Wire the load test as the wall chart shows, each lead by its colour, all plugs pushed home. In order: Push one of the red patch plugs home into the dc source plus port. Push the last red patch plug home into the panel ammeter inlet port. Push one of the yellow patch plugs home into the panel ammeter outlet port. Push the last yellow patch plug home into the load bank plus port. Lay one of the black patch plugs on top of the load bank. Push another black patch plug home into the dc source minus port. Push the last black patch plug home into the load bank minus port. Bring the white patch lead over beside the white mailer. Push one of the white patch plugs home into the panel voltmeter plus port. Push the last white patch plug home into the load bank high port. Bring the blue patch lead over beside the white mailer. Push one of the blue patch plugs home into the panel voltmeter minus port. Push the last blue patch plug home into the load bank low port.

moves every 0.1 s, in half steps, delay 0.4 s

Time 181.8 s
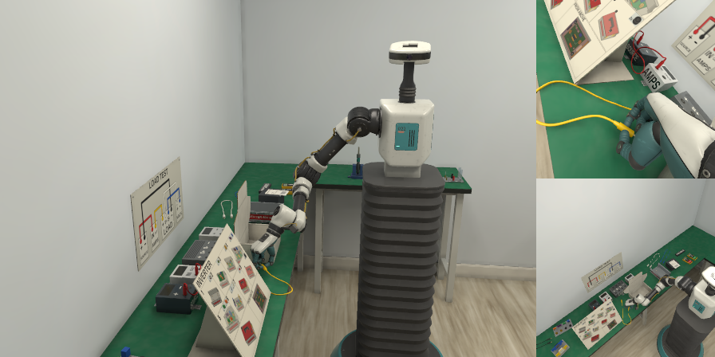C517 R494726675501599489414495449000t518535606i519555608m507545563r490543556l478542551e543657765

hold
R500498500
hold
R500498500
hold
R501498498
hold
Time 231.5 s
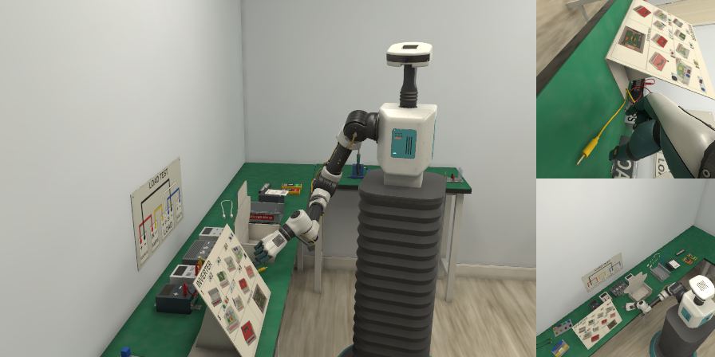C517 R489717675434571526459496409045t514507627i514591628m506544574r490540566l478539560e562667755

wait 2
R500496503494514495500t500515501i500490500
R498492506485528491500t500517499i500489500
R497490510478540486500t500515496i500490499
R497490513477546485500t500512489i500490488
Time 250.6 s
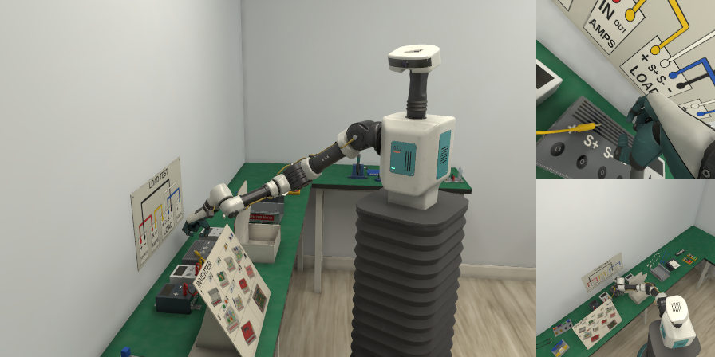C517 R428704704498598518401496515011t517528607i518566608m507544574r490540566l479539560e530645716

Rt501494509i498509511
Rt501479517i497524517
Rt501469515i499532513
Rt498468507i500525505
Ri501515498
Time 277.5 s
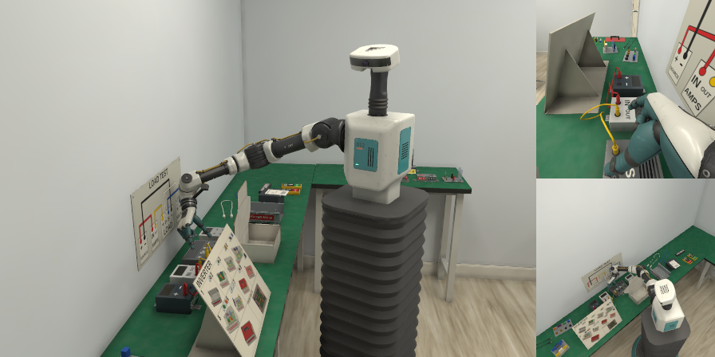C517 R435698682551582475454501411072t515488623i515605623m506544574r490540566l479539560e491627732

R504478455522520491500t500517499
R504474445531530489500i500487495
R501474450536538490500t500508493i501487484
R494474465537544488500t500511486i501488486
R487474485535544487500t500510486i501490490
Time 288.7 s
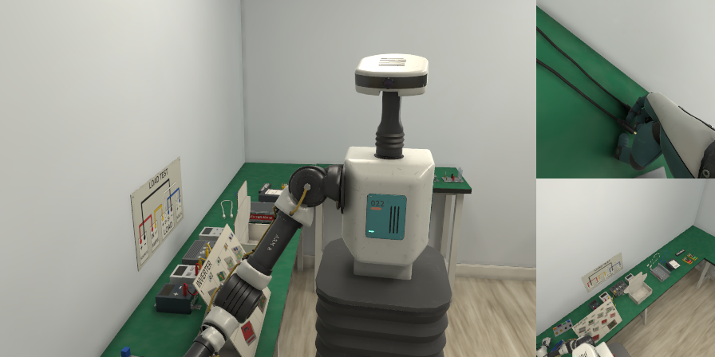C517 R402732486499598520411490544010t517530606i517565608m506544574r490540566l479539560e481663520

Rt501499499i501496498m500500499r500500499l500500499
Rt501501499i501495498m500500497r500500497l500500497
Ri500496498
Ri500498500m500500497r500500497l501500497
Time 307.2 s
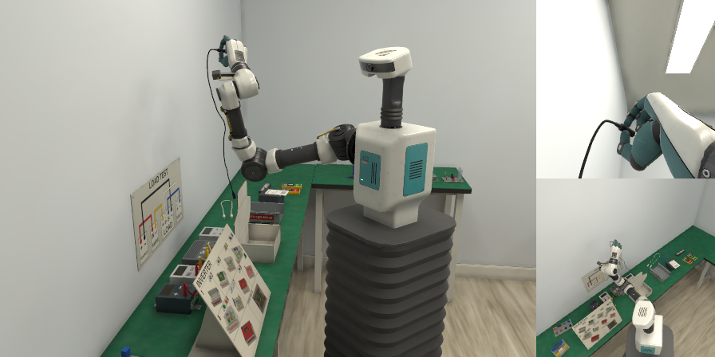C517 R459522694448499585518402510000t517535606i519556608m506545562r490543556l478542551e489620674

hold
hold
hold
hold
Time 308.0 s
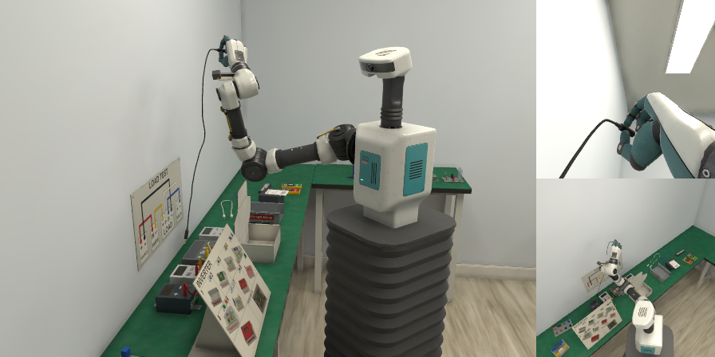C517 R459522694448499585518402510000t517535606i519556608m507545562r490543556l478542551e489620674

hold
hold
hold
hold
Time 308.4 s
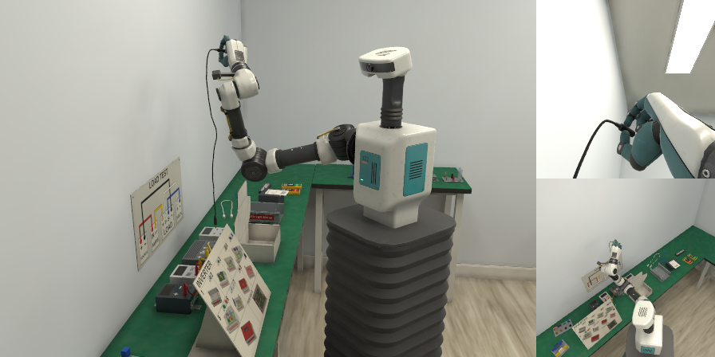C517 R459522694448499585518402510000t517535606i519556608m507545562r490543556l478542551e489620674

hold
hold
hold
hold
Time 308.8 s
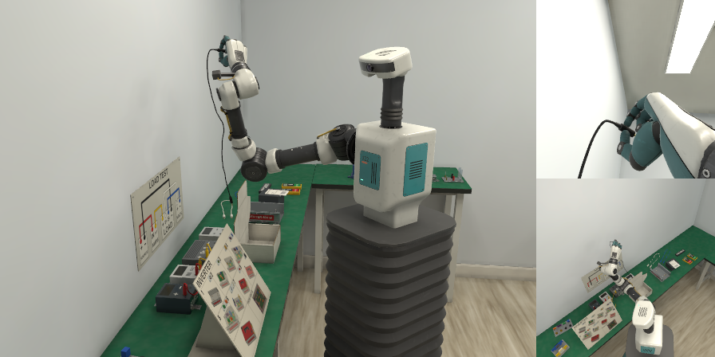C517 R459522694448499585518402510000t517535606i519556608m507545562r490543556l478542551e489620674

hold
hold
hold
hold
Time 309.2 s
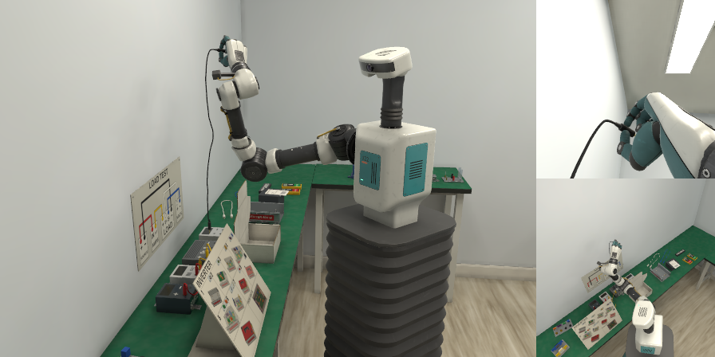C517 R459522694448499585518402510000t517535606i519556608m506545562r490543556l478542551e489620674

hold
Rt502507497
hold
hold
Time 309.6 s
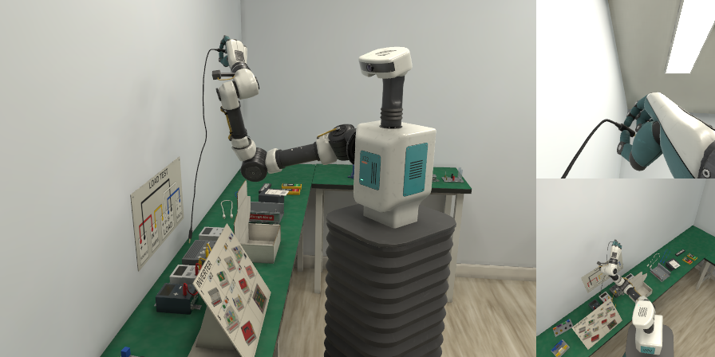C517 R459522694448499585518402510000t517535606i519556608m507545562r490543556l478542551e489620674

hold
hold
hold
hold
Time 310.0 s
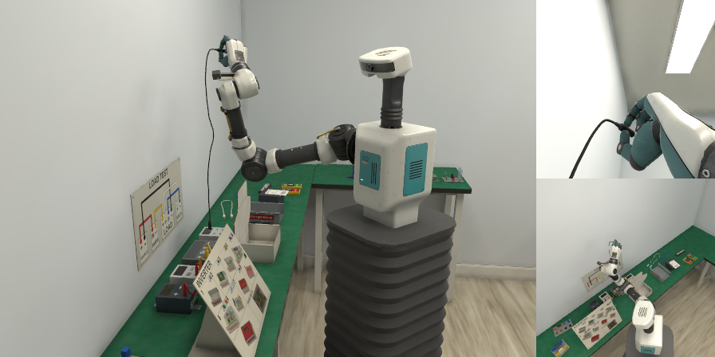C517 R459522694448499585518402510000t517535606i519556608m507545562r490543556l478542551e489620674

hold
hold
hold
hold
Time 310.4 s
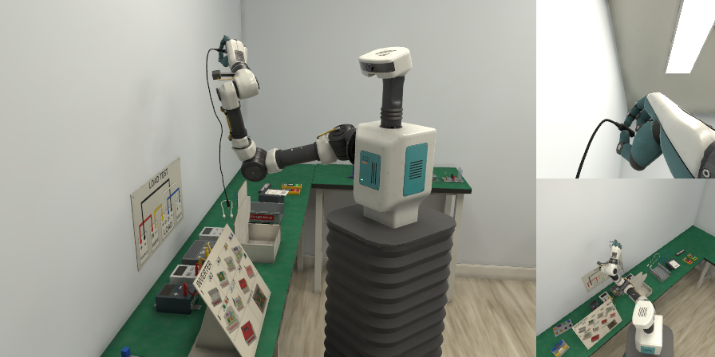C517 R459522694448499585518402510000t517535606i519556608m507545562r490543556l478542551e489620674

hold
hold
hold
hold
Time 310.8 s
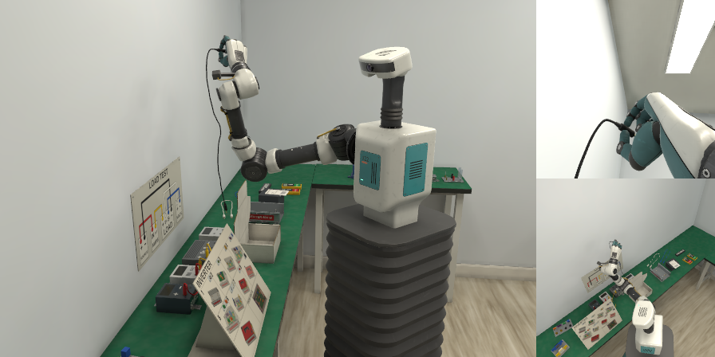C517 R459522694448499585518402510000t517535606i519556608m507545562r490543556l478542551e489620674

hold
hold
hold
hold
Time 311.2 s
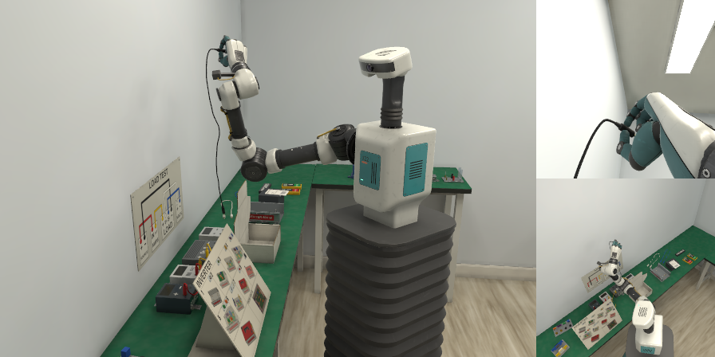C517 R459522694448499585518402510000t517535606i519556608m507545562r490543556l478542551e489620674

hold
hold
hold
hold
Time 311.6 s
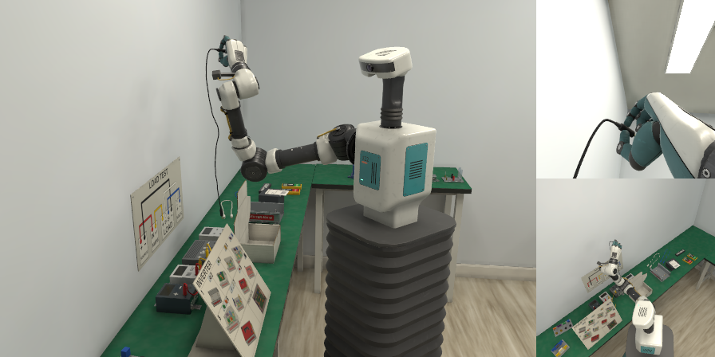C517 R459522694448499585518402510000t517535606i519556608m507545562r490543556l478542551e489620674

hold
hold
hold
hold
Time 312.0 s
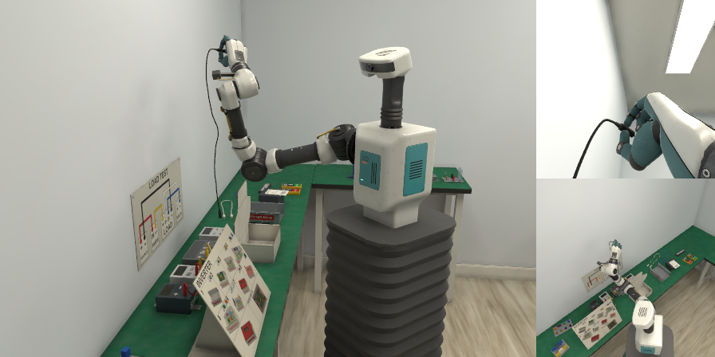C517 R459522694448499585518402510000t517535606i519556608m507545562r490543556l478542551e489620674

hold
hold
hold
hold
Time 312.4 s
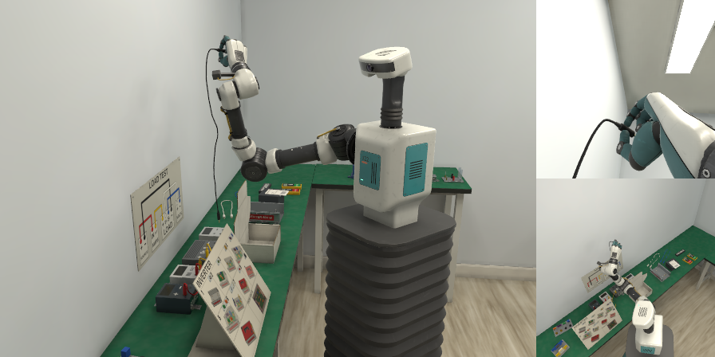C517 R459522694448499585518402510000t517535606i519556608m507545562r490543556l478542551e489620674

hold
hold
hold
hold
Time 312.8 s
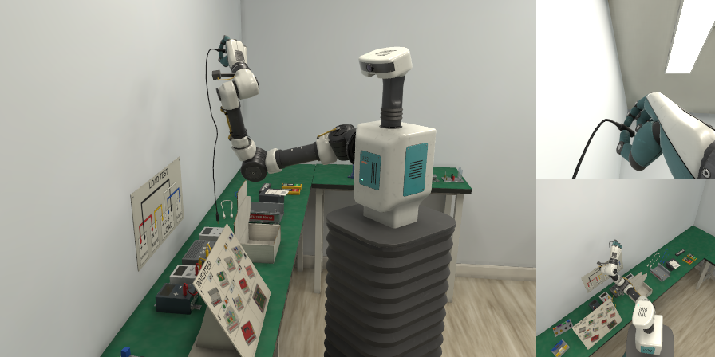C517 R459522694448499585518402510000t517535606i519556608m507545562r490543556l478542551e489620674

hold
hold
hold
hold
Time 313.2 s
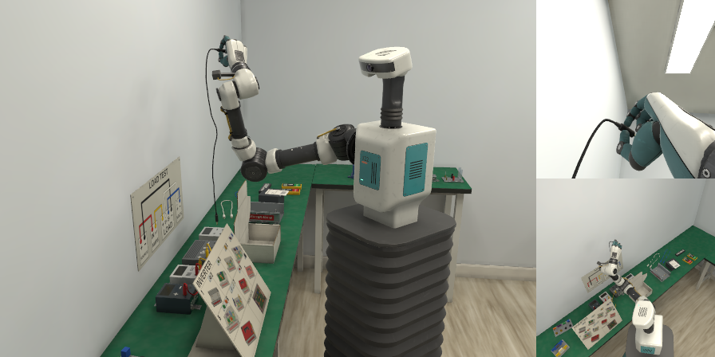C517 R459522694448499585518402510000t517535606i519556608m507545562r490543556l478542551e489620674

hold
hold
hold
hold
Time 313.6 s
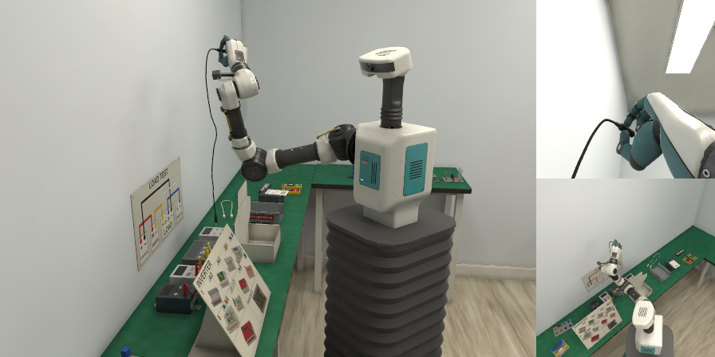C517 R459522694448499585518402510000t517535606i519556608m507545562r490543556l478542551e489620674

hold
hold
hold
Rt501506498i502492495
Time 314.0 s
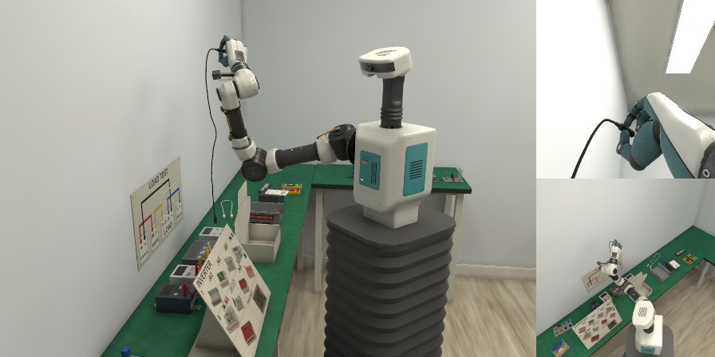C517 R459522694448499585518402510000t517535606i519556608m507545562r490543556l478542551e489620674

hold
hold
hold
hold
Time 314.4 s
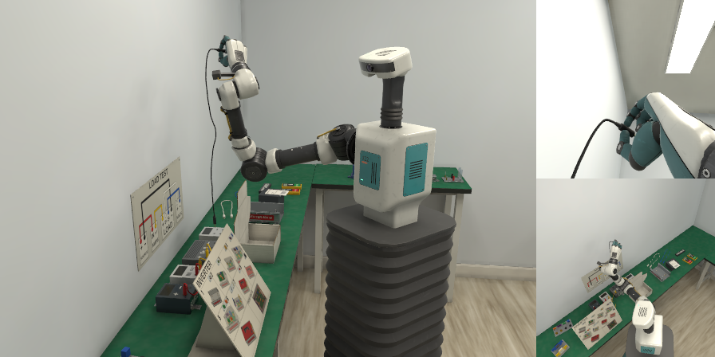C517 R459522694448499585518402510000t517535606i519556608m507545562r490543556l478542551e489620674

hold
hold
hold
hold
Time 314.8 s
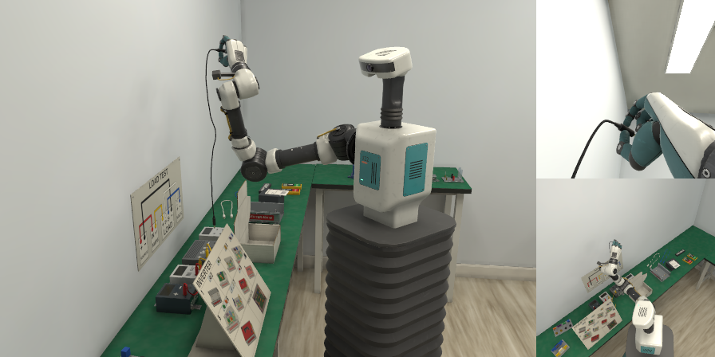C517 R459522694448499585518402510001t517535607i520556608m506545562r490543556l478542551e489620674

hold
hold
hold
hold
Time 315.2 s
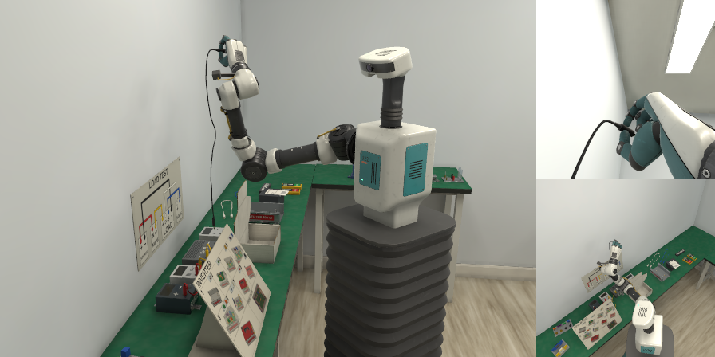C517 R459522694448499585518402510001t517535607i520556608m507545562r490543556l478542551e489620674

hold
hold
hold
hold
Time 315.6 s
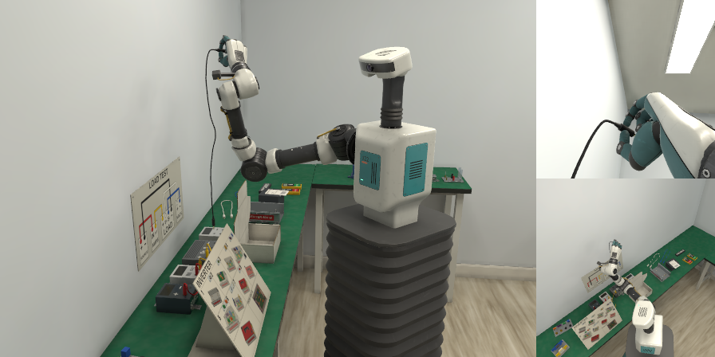C517 R459522694448499585518402510001t517535607i520556608m507545562r490543556l478542551e489620674

hold
hold
hold
hold
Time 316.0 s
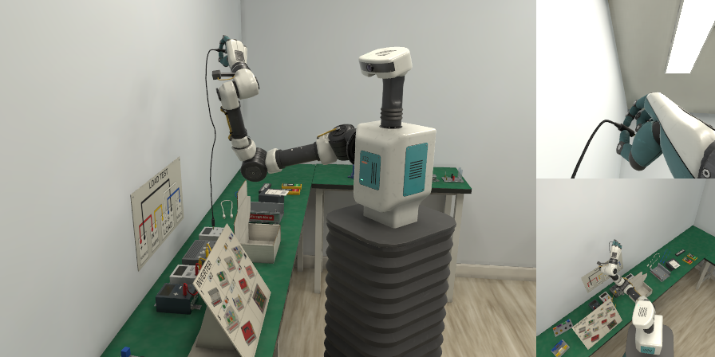C517 R459522694448499585518402510001t517535607i520556608m507545562r490543556l478542551e489620674

hold
hold
hold
hold
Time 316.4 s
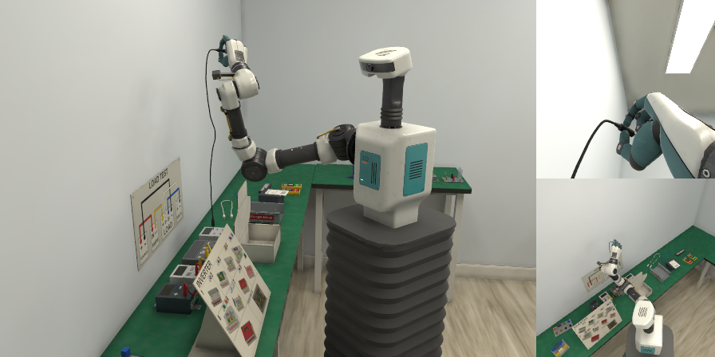C517 R459522694448499585518402510001t517535607i520556608m506545562r490543556l478542551e489620674

hold
R511500496498502499500
R518506496498504499500
R522508494496506499500
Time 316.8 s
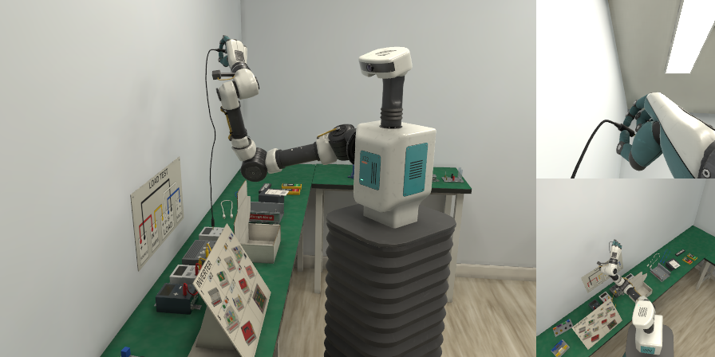C517 R459522694448499585518402510001t517535607i520556608m506545562r490543556l478542551e489620674

R524510495496506499500
R525510494494508498500
R528512494495508496500
R530514493494508498500
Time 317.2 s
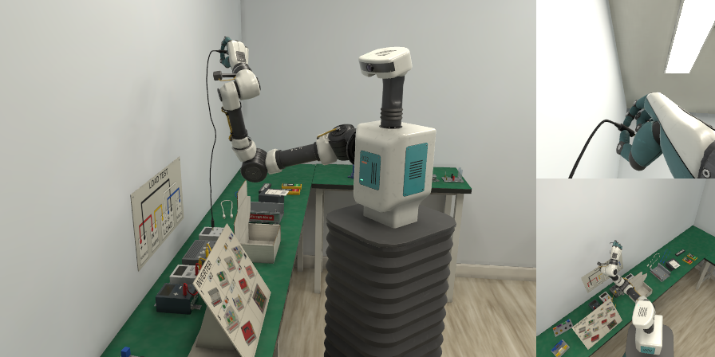C517 R461523694449500586518402511001t517535607i520556608m506545562r490543556l478542551e489621674

R532516494494508498500
R536518495494510498500
R539522495492510497500
R543524493492512497500
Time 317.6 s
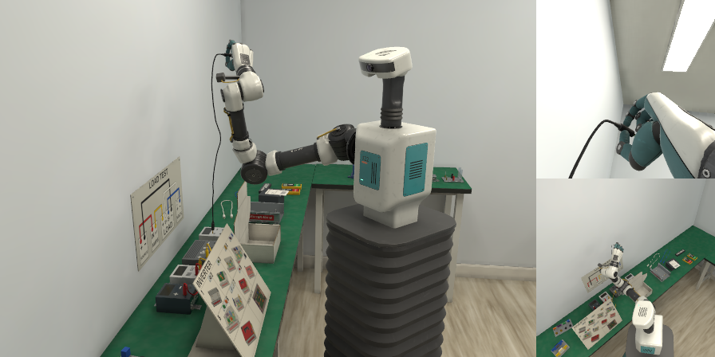C517 R465526693453504588517402513001t517535607i520556608m507545562r490543556l478542551e489622672

R543524493491512495500
R545524494491512495500t502507497
R545524494491512495500
R545524494492512497500
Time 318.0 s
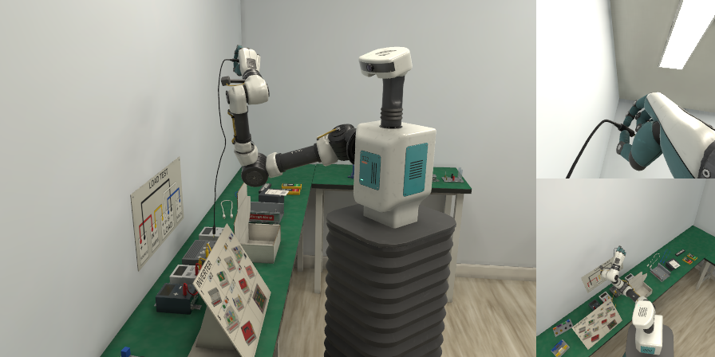C517 R473531693460509591516403517001t517535607i520556608m507545562r490543556l478542551e489624670

R545524497491512495500
R545524497491512495500
R545524497490512497500
R545524497491512498500
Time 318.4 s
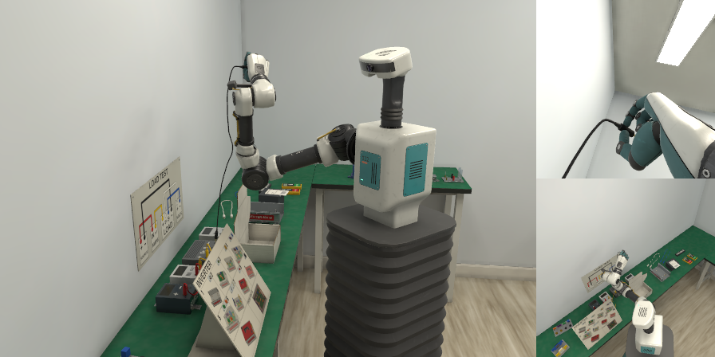C517 R482537692468516593514403522001t518535607i520556608m506545562r490543556l478542551e489626667

R545524497491512495500
R545524497491510495500
R545524497491510495500
R544524496492510497500
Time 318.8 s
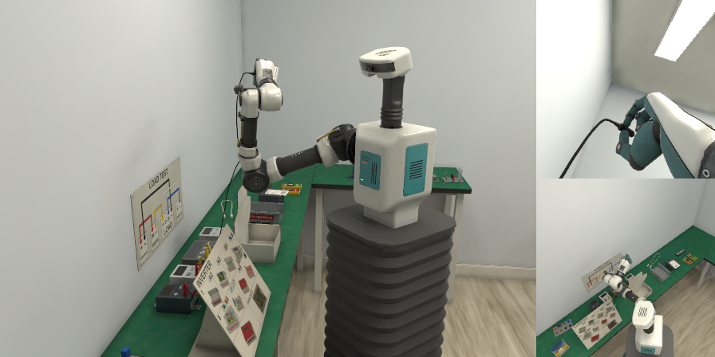C517 R491543692476523594514405527001t518535607i520556608m506545562r490543556l478542551e490628665

R544524496492510497500
R539522495492510497500
R538520496490508497500
R534520496492508497500
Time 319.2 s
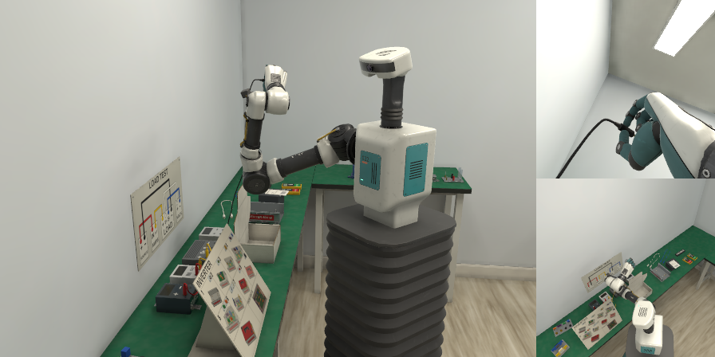C517 R500549692484529594513406531001t518535607i520556608m507545562r490543556l478542551e490629664

R531520496492506497500
R526520495492506497500
R524518495492506497500
R519516495494506495500
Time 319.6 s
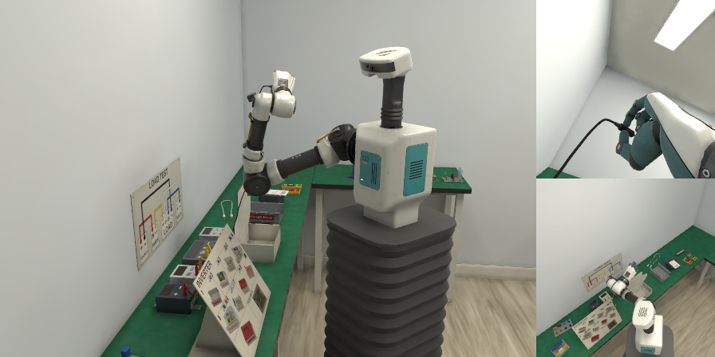C517 R508555692490535593513408536001t518535607i520556608m506545562r490543556l478542551e490630662

R518516493494504495500
R515516494494502495500
R512516494494502495500
R509514495494502498500
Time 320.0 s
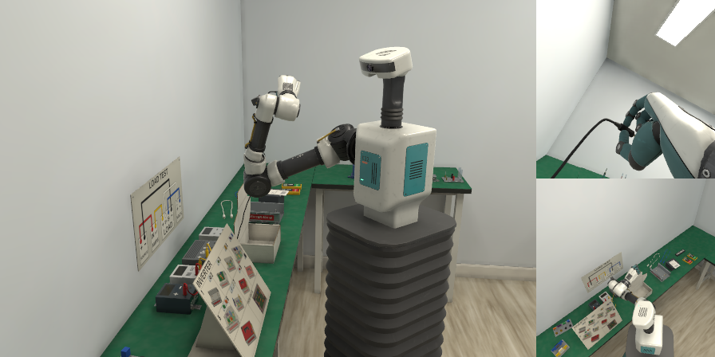C517 R513560691495539592512409540001t518535607i520556608m507545562r490543556l478542551e491631661

R506514492494502498500
R503516492494500495500
R502516491495500494500
R497516490495498494500
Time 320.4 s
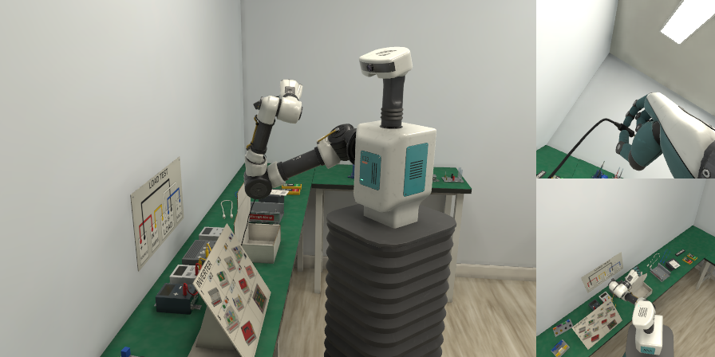C517 R515564691498544590509410544001t518535607i520556608m506545562r490543556l478542551e491632661

R495516491494498495500
R491518488494496495500
R489518489495494494500
R483520487496492492500
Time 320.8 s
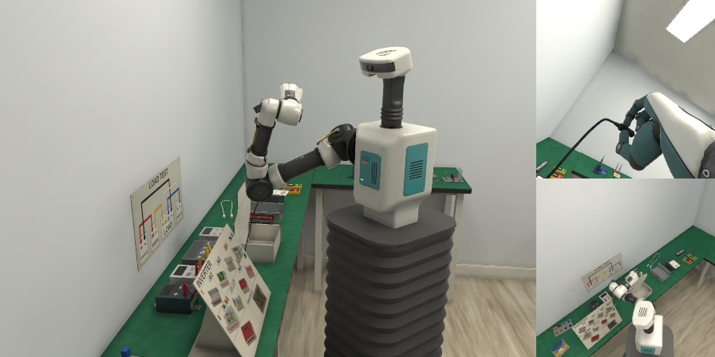C517 R516567690500547588507412547001t518535607i520556608m506545562r490543556l478542551e492634660

R481520485496492492500
R477522485495492491500
R474524485495490491500
R471526482495488491500
